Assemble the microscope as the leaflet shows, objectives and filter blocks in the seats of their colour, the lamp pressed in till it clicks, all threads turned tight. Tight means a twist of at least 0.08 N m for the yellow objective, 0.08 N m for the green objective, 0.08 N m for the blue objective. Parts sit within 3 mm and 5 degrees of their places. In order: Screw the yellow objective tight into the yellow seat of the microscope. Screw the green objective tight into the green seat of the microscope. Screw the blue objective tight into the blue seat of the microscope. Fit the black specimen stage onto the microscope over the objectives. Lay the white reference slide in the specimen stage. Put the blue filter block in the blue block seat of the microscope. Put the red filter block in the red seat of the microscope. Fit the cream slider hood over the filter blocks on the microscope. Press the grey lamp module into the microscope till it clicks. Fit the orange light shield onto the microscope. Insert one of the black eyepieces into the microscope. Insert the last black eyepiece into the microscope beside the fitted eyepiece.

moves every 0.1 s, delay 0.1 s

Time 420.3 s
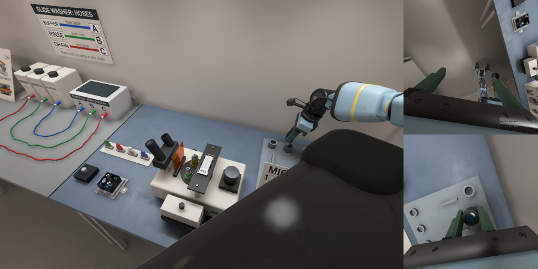C544 R590643393478597511546500589032e615557318 L387567254500600501585500553110e365540186 E468544

R443480490498497494500
R442481490498498495500
R442482490497498495500
R442482490497498495500
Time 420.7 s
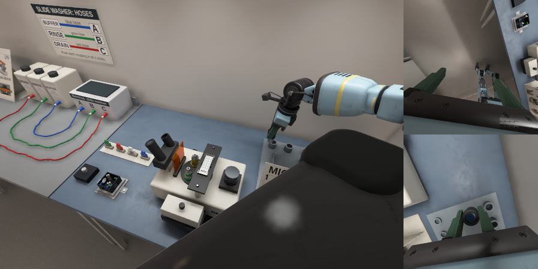C544 R563633388487599507543499590032e610557324 L387567254500600501585500553110e365540186 E468544

R442482490498498496500e473500522
R442482490498499496500e469498523
R443482490498499495500
R443483490498498495500
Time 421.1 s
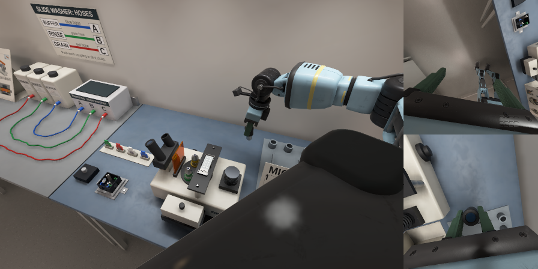C544 R538625384494600504541499591032e597557333 L387567254500600501585500553110e365540185 E468544

R442483490498498496500
R442482490498498496500
R443482490498498495500
R443482491498499495500
